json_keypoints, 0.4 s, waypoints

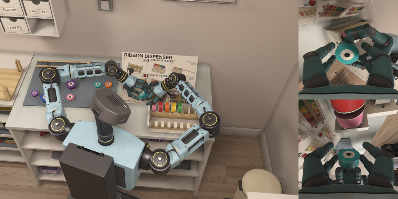R 489 -24 159, -10 66 -75, -99 -15 0, 66, tips 19 -41 131, 19 41 131, -19 36 132, -19 -33 132. L 486 -1 174, 10 -74 -67, 9 -66 74, 59, tips 19 37 131, 19 -38 131, -19 -39 131, -19 37 131. Base. Camera -611 -408 1544, 60 20 -77, 35 -94 2
{"right": {"points": [500.4, -103.4, 248.1, 531.6, -18.1, 158.6, 446.3, -30.8, 158.4], "thumb": [18.6, -41.4, 131.0], "index": [18.6, 41.1, 131.0], "middle": [-18.6, 35.6, 132.1], "ring": [-18.6, -33.0, 132.1]}, "left": {"points": [473.6, 87.3, 254.2, 489.5, -27.2, 203.0, 482.0, 25.3, 144.4], "thumb": [19.0, 37.2, 131.1], "index": [18.6, -38.0, 130.6], "middle": [-18.6, -38.9, 130.8], "ring": [-18.6, 37.4, 131.2]}, "base": [0.0, 0.0, 0.000]}

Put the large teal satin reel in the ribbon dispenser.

{"right": {"points": [501.7, -108.2, 249.4, 533.4, -23.8, 159.1, 447.6, -36.5, 158.7], "thumb": [18.6, -42.0, 130.9], "index": [18.6, 41.1, 130.9], "middle": [-18.6, 22.2, 130.4], "ring": [-18.6, -18.1, 129.8]}, "left": {"points": [469.6, 114.1, 272.9, 485.5, 0.3, 220.7, 478.1, 52.9, 162.8], "thumb": [19.0, 37.4, 131.4], "index": [18.6, -37.3, 130.9], "middle": [-18.6, -37.6, 130.7], "ring": [-18.6, 37.5, 130.7]}, "base": [0.0, -0.1, 0.000]}
